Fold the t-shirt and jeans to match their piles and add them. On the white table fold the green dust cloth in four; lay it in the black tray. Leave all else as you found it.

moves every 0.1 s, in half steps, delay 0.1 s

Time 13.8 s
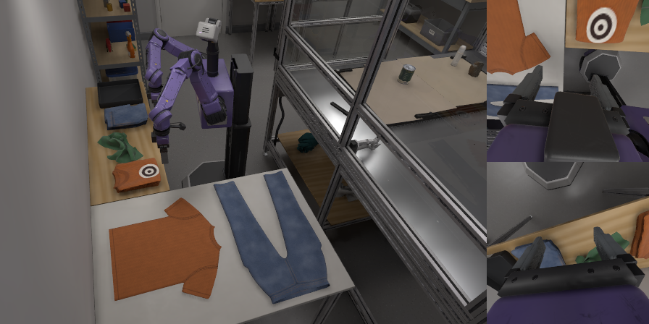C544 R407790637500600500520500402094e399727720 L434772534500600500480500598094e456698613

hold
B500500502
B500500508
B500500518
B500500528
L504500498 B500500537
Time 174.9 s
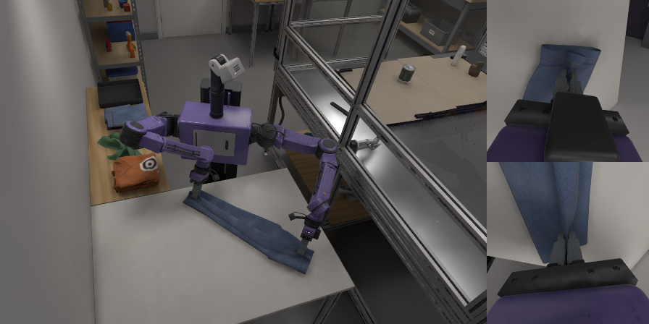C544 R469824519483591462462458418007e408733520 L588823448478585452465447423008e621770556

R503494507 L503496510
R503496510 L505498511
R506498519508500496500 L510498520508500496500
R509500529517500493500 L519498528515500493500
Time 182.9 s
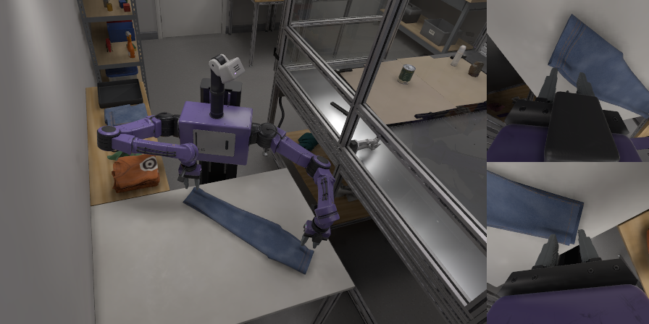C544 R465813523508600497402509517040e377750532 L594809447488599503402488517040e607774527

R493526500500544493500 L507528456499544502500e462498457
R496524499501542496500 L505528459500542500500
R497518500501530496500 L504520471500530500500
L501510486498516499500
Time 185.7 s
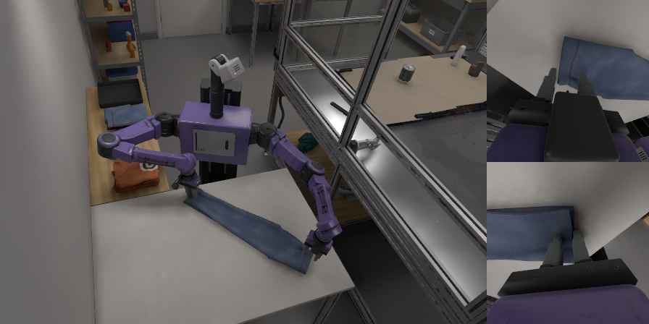C544 R465828523511599494410513542017e377759530 L595814440489599505410488542044e600774520

R505504496500500500493
R505504496
R505504496500500500493
R506504499500500500493
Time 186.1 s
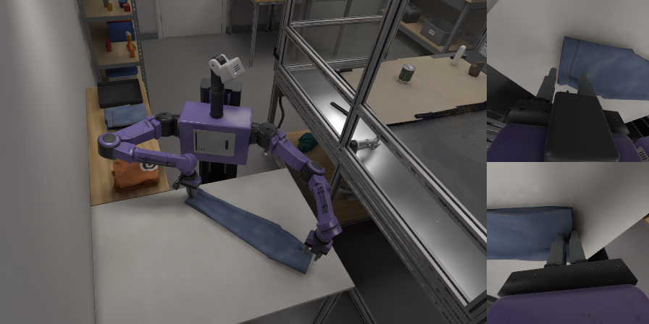C544 R466828522512599494410513542007e377759530 L595814440489599505410488542044e600774520

R506508499
R504508498
R504508498
hold
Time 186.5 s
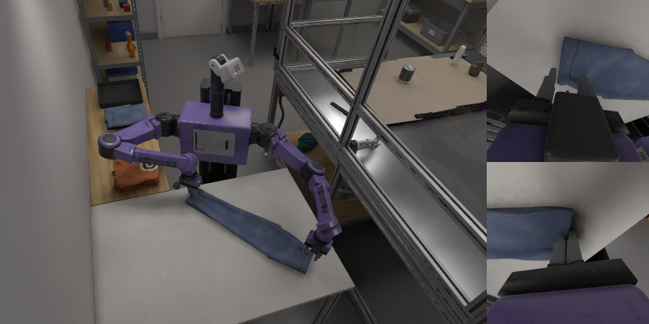C544 R467828522511599494410513542006e378759529 L595814440489599505410488542044e600774520

hold
R501506498502500501490
L498500499
hold
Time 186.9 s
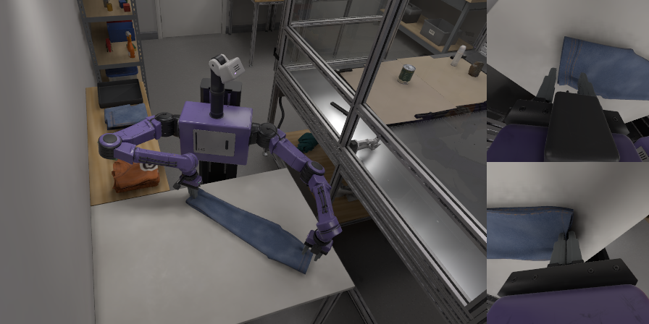C544 R467828522511599494410513542005e378759529 L595814440489599505410488542044e600774520

hold
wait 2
R504480498
R508454496
R519432491502500501500
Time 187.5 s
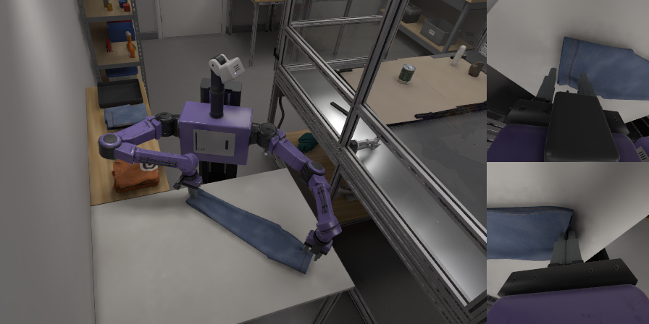C544 R467827522511599494410512542005e379758528 L595814440489599505410488542044e600774520

R528424488502500504500
R540426482504500505500
R549432476504500508500
R558438471504500508500
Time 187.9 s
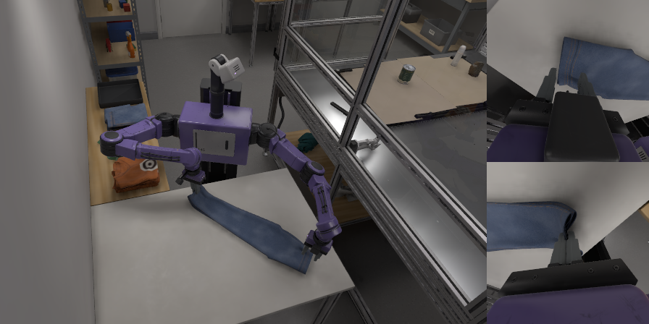C544 R471816520509599495410510542005e383752526 L595814440489599505410488542044e600774520

R567444469504500508500
R575452465503500507500
R580460464503500507500
R585470461503500507500
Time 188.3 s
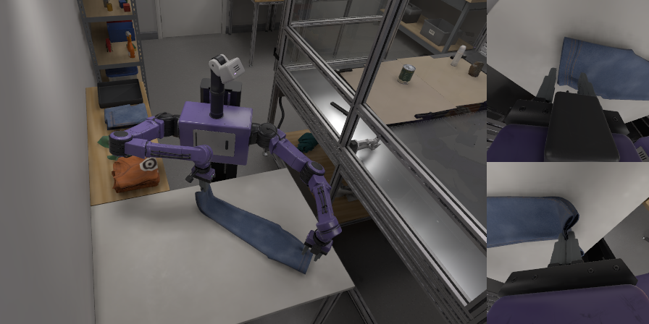C544 R482806515504600498409505542005e396745520 L595814440489599505410488542044e600774520

R588480460503500507500
R589490458503500507500
R589500458503500507500
R588508457503500507500
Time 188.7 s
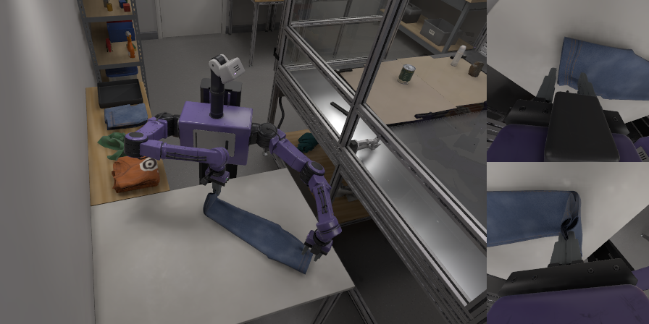C544 R497802508499600500409500542005e413742515 L595814440489599505410488542044e600774520

R584518459503500507500
R580528461503500507500
R573536464503500507500
R566546466503500507500
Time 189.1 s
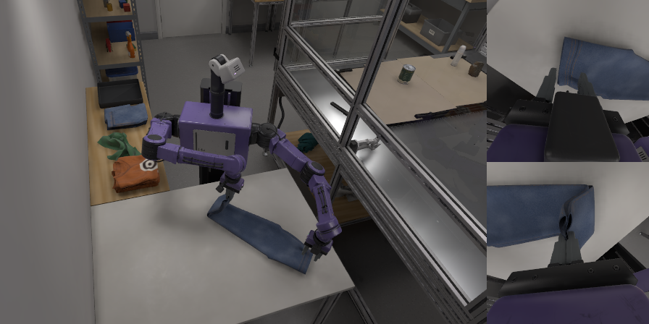C544 R513804501494600503409494542005e436743513 L595814440489599505410488542044e600774520

R558552471503500507500
R550558475501500506500
R540562479501500506500
R528566486
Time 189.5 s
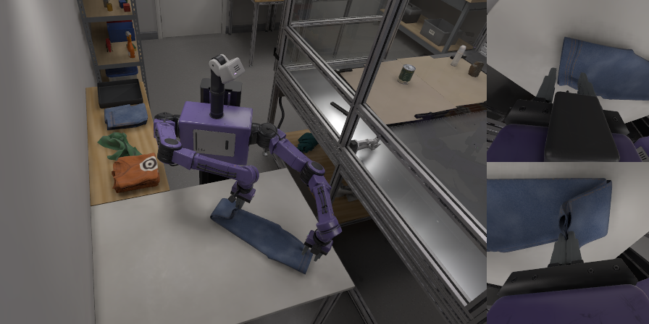C544 R523813496490599505410489542005e449749514 L595814440489599505410488542044e600774520

R517566490
R509548494
hold
hold
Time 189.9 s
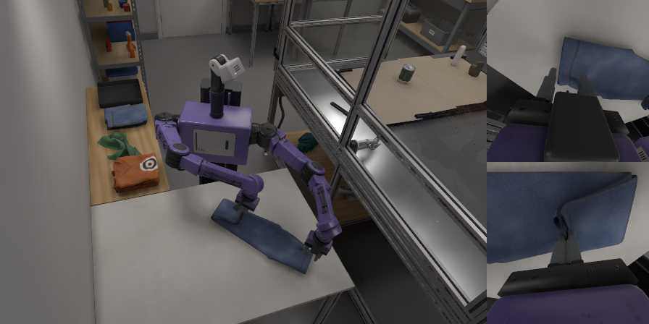C544 R526822495489599505410488542005e453754515 L595814440489599505410488542044e600774520

hold
hold
R504500495500500497500
R508500489498500496515
R514500488497500493500
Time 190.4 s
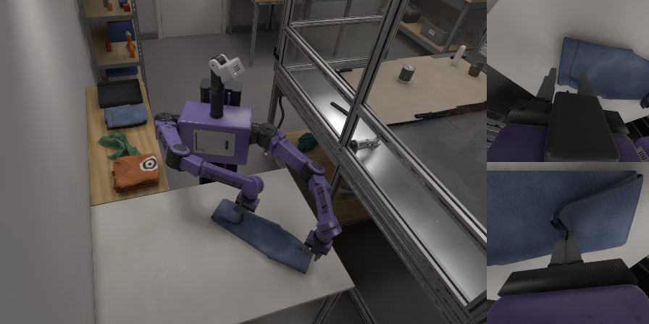C544 R527823494490599505410489542006e453755514 L595814440489599505410488542044e600774520

R515498489496500492504
R516496492495500489500
R517496490494500488500
R531496485491500481500
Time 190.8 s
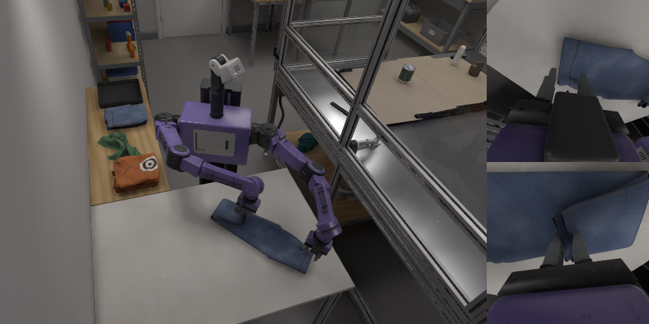C544 R529823492494600503410493542022e453755514 L595814440489599505410488542044e600774520

R543492482487500473505
R546476481486500468500
R536456484486500468505
R513438492489500475500
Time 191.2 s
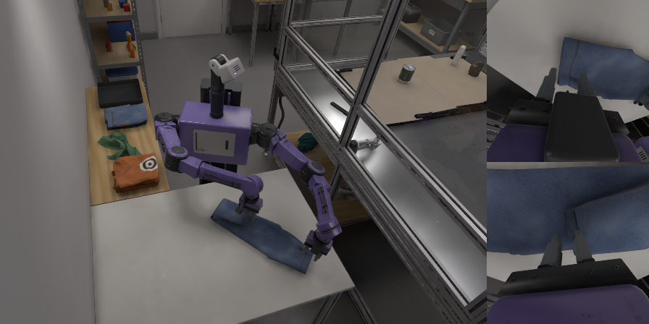C544 R536821489509599496410510542032e449757513 L595814440489599505410488542044e600774520

R492432504492500484503
R458438521
R425450535500500500503
R396462545
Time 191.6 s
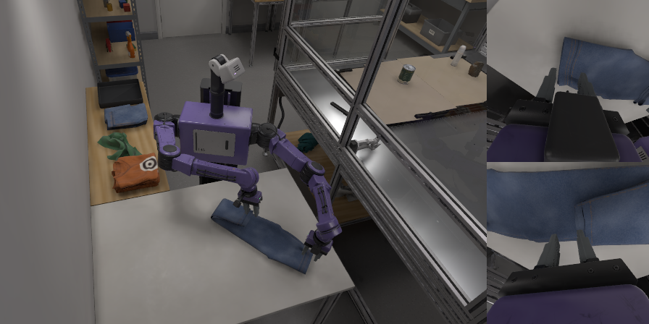C544 R534810490518598491411521541038e439752511 L595814440489599505410488542044e600774520

R378472550504500505500
R374480545
R379486538503500507504
R386492528504500508500
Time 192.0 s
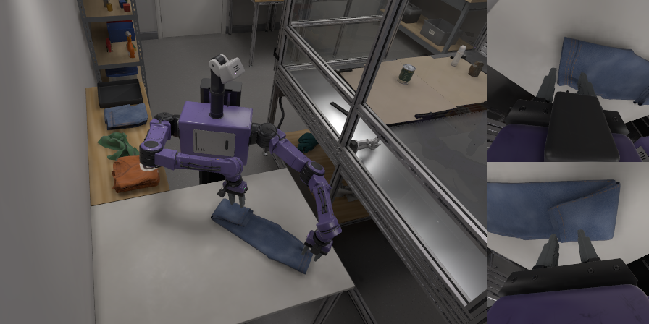C544 R517805497517598491411519541038e424749511 L595814440489599505410488542044e600774520

R389494521506500509500
R389494516506500509500
R389496513506500509500
R387496512506500509500
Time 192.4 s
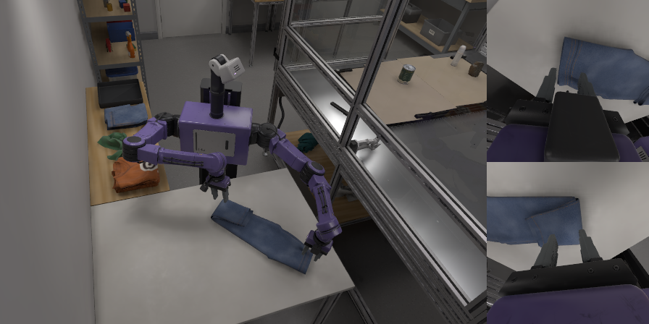C544 R495804501513599493410515542042e403747516 L595814440489599505410488542044e600774520

R387496510506500509504
R386496507506500509500
R384496503505500511500
R384498500
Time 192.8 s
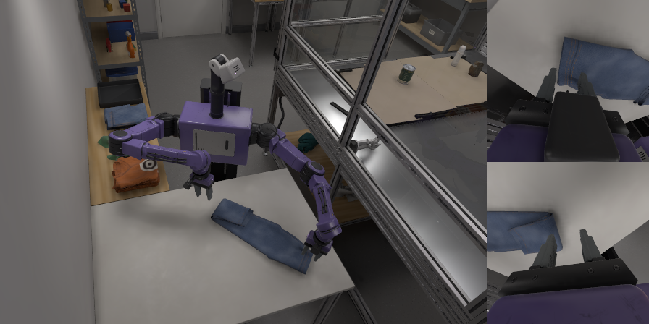C544 R479803502510599495410511542046e392746522 L595814440489599505410488542044e600774520

R381498498504500508500
R380498492506500509500
R379498489506500509504
R379500484505500511500
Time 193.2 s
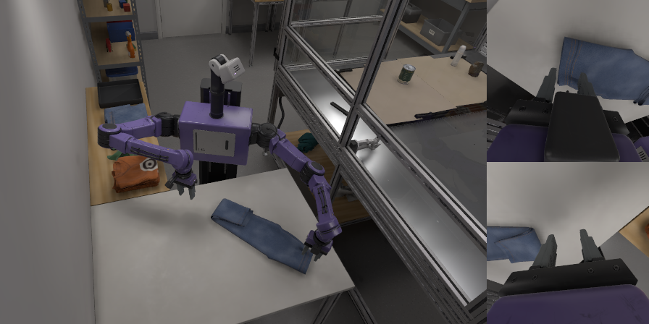C544 R457802502505600497409506542046e375746536 L595814440489599505410488542044e600774520

R384500483504500508500
R416500486503500507500
R454500492502500504500
hold
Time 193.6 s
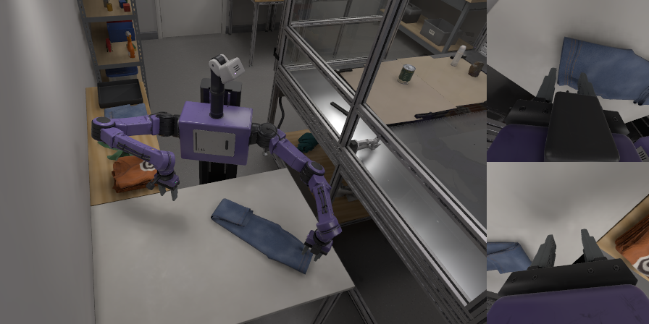C544 R440802499501600499409502542050e368748544 L595814440489599505410488542044e600774520

hold
hold
hold
hold
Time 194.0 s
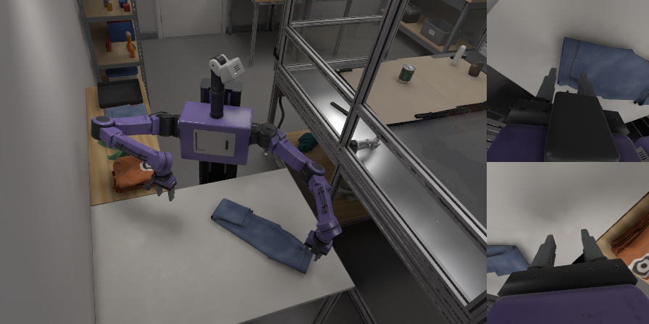C544 R439802499500600500409501542050e368747544 L595814440489599505410488542044e600774520

L499510502
L499524502
L498538503
L498548503
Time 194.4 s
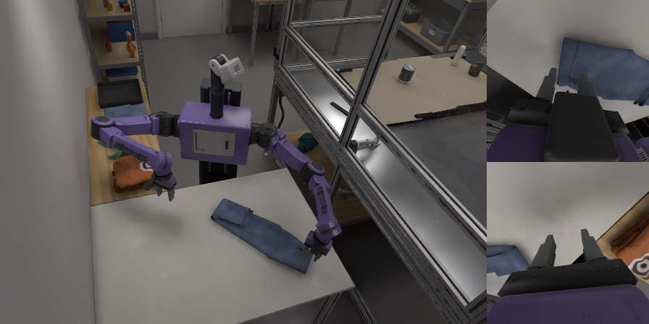C544 R439802499500600500409500542050e368747544 L595815440489599505410488542044e600775520

L498550503
L498552503
L498546503
L498540503
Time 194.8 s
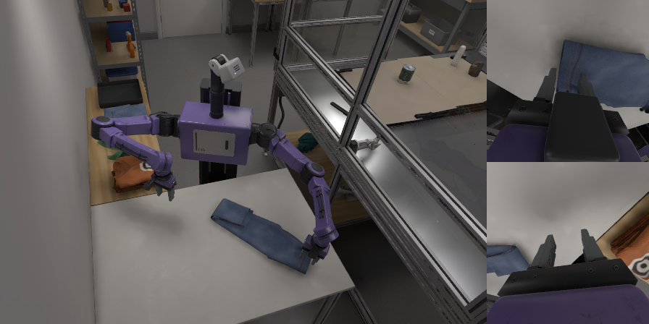C544 R439802499500600500409500542050e368747544 L594824441489599505410488542044e601778521

L499524502
L499512502
hold
hold
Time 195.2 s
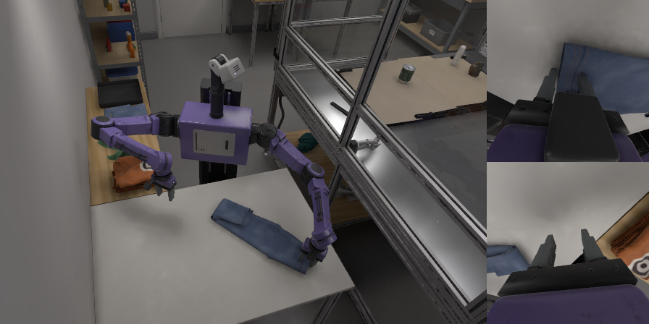C544 R439802499500600500409500542050e368747544 L594828441489599505410488541044e601779522

hold
L499502502500500500495
L496502502500500500489
L496502502
L496504502500500500492
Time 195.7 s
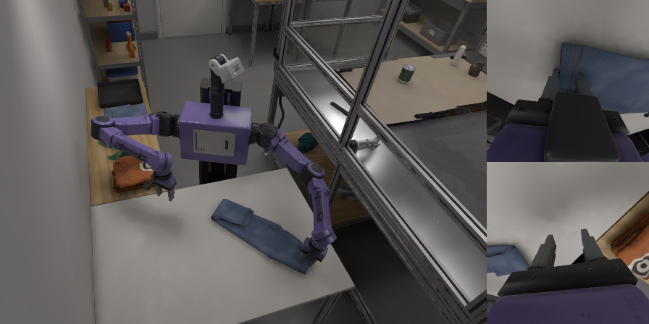C544 R439802499500600500409501542050e368747544 L593828441489599505410488542033e601779522

L496502502
L493504503500500500493
L493504503
L493506503501500498492
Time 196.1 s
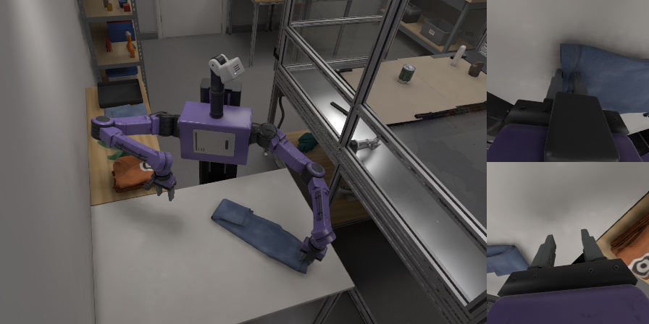C544 R439802499500600500409500542050e368747544 L593828441488599505410488541023e602779522

L493504503
L493506503501500498492
L493506503
L495508504502500501495
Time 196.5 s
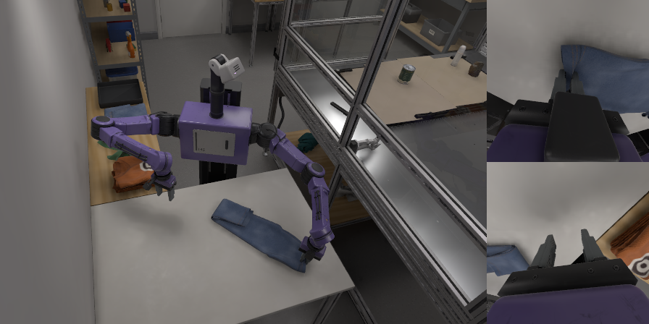C544 R439802499500600500409501542050e368747544 L592828442489599505410488541012e602779523

L495508504
L495510504502500501495
L493510503500500500495
L495512504
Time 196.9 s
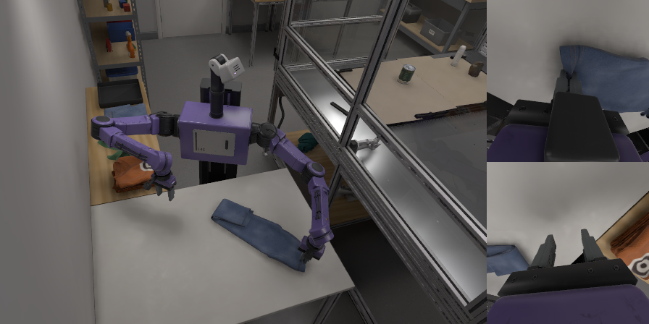C544 R439802499500600499409501542050e368747544 L591827442489599505410488541007e602779523

L496512502e500510500
hold
hold
hold
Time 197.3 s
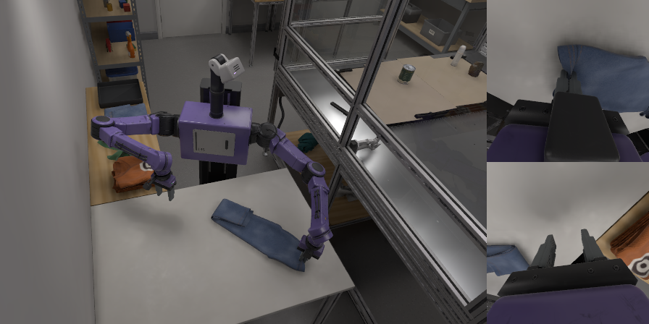C544 R439802499500600499409501542050e368747544 L590827443489599504410488541006e603779523

hold
L496482502
L493452503
L486426505
L480410510500500497500e504468498
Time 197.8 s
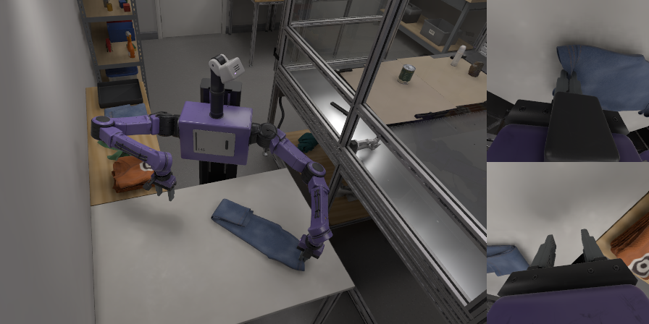C544 R439802499500600500409500542050e368747544 L590823443489599505410488541006e603777523

L469410515497500493500e504472501
L467416515497500490500
L475444511
L488472506498500496500
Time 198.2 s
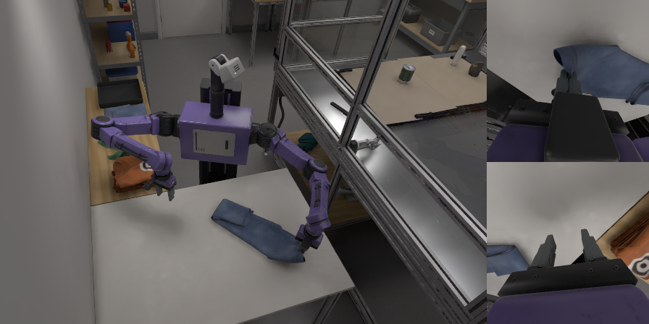C544 R439802499500600500409500542050e368747544 L585808445493600503409492542006e604772524

hold
R500500500 L500498500
hold
L496494502
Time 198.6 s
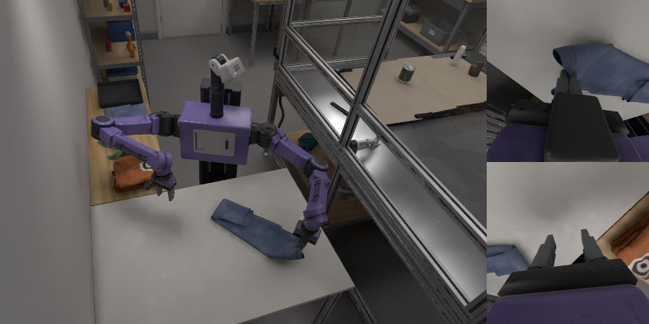C544 R439802499500600500409500542050e368747544 L584806445494600503409493542006e604772524

L481474509498500496500
L463450517497500490500
L447434526495500486500
L436430530493500485500
